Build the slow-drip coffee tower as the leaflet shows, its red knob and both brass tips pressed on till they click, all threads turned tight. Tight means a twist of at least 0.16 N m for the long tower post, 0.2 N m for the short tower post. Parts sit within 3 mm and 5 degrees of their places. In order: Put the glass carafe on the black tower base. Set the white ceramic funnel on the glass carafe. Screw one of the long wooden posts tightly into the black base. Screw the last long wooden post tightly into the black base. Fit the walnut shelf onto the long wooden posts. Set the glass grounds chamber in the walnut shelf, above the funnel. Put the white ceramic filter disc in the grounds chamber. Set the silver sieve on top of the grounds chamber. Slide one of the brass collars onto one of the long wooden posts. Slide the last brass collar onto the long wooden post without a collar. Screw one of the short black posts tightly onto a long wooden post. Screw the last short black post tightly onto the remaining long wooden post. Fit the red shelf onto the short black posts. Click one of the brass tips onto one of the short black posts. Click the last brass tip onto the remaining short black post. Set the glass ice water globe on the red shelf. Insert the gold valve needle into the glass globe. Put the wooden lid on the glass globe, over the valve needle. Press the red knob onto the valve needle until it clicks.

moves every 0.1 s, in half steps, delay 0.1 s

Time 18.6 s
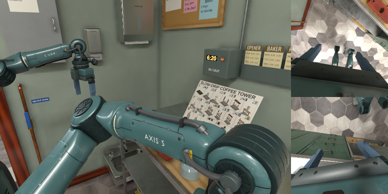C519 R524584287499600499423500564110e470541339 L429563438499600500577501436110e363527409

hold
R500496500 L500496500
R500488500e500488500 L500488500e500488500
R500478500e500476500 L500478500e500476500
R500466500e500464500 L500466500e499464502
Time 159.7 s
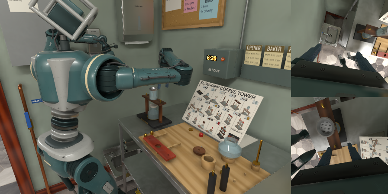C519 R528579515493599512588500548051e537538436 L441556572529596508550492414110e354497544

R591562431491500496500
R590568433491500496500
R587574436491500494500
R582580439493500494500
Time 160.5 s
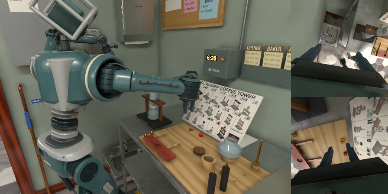C519 R562611488499600501587500549042e540548417 L440556572529596508550492414110e354497544

R516574488
R502550499
R500530500
R500516500
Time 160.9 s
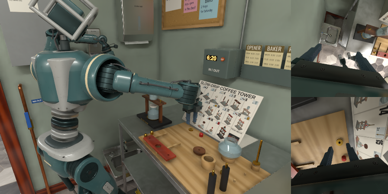C519 R566626486500600500587500549042e539553418 L440556572529596508550492414110e354497544

hold
R499502502
hold
R500500500
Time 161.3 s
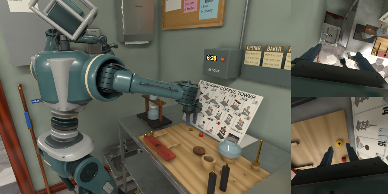C519 R566627486500600500587500549042e539554418 L440556572529596508550492414110e354497544

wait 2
R500514500
R501528498
R499534498
R501528498
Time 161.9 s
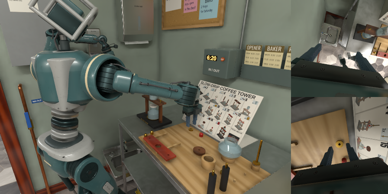C519 R566630485500600500587500549042e538556419 L440556572529596508550492414110e354497544

R500524500
R500522500
R500516500
R500508500
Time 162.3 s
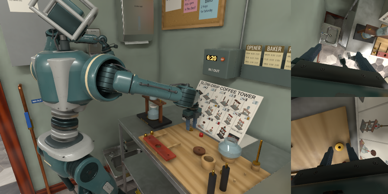C519 R566635485500600500587500549042e538558420 L440556572529596508550492414110e354497544

R499502502
hold
R500500500502502501474
hold
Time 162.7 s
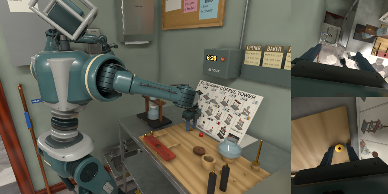C519 R566637485500600500587500549042e537558420 L440556572529596508550492414110e354497544

R500500500500500500500
hold
hold
R500500500
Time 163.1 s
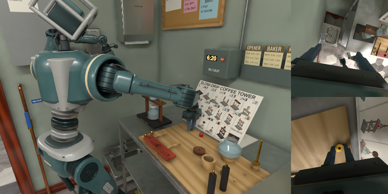C519 R566637485500600500588500548027e537558420 L440556572529596508550492414110e354497544

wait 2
R500476500
R498446501
R492412508
R484390514
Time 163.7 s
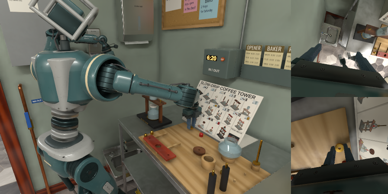C519 R565631486500600500588500548027e538556418 L441556572529596508550492414110e354497544

R471380525e510450501
R459382537
R446390548
R438400556
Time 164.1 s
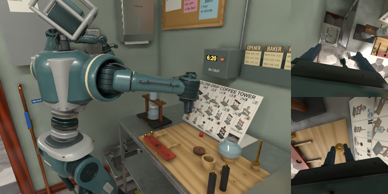C519 R560607491500600501588500548027e540547418 L440556572529596508550492414110e354497544

R432410563
R426418569
R418428574
R413438578
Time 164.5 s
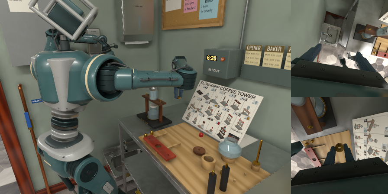C519 R546588504500600500588500548027e539540430 L441556572529596508550492414110e354497544

R410448582
R410458584
R407470585
R405484586
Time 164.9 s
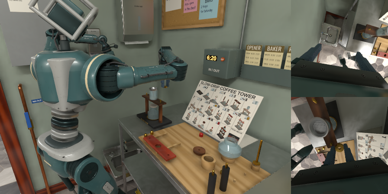C519 R529577519500600500588500548027e532535448 L441556572529596508550492414110e354497544

R405504586502500501500
R408522583
R426546569
R447564550
